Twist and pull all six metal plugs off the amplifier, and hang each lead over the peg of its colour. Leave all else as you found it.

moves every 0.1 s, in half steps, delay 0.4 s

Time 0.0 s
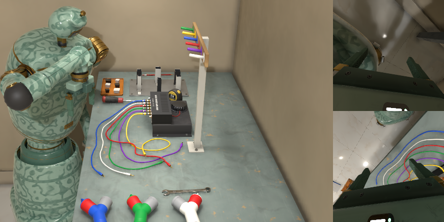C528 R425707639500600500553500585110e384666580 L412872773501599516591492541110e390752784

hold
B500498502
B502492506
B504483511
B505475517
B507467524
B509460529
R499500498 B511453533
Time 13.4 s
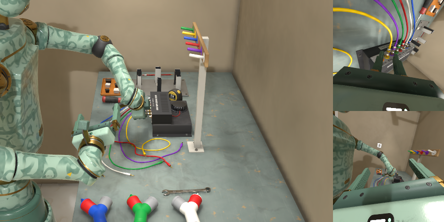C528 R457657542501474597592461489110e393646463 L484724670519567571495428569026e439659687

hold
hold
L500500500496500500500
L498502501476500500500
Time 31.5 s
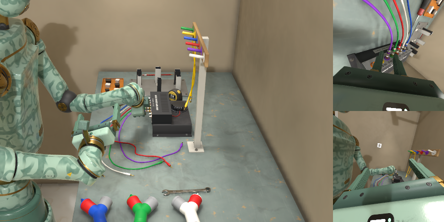C528 R457657542501474597592461489110e393646463 L484724676520568571494428570027e406707656

hold
hold
hold
hold
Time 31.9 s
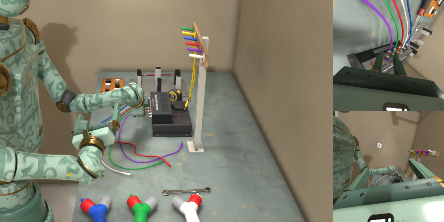C528 R457657542501474597592461489110e393646463 L484724676520568571495428570027e406707656

hold
hold
hold
hold
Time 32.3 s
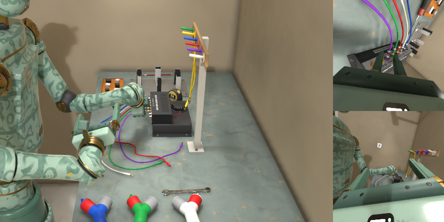C528 R457657542501474597592461489110e393646463 L484724676520568571495428570027e406707656

hold
hold
hold
hold
L501500502
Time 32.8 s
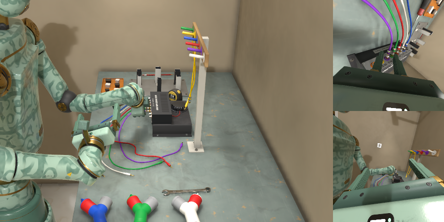C528 R457657542501474597592461489110e393646463 L484724676520568571495428570027e406707656

L508510514501502502500
L514522527
L513522525
L510514518500500500473
hold
L501500502
hold
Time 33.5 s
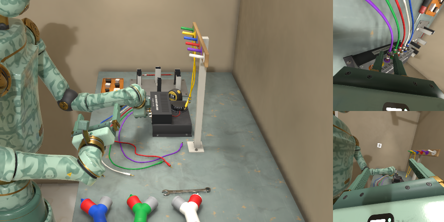C528 R457657542501474597592461489110e393646463 L486728680520567571496428569027e407707660

L498500501496502500500
L496502500477500497500
L493504499455500496500
L493504499446500497500e495504498
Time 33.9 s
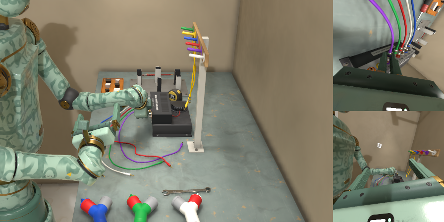C528 R457657542501474597592461489110e393646463 L486729681520567571496428569010e408707660

L490504498454498498500
L491502500498498501500
L490500502546498506500
L491498504571500508500
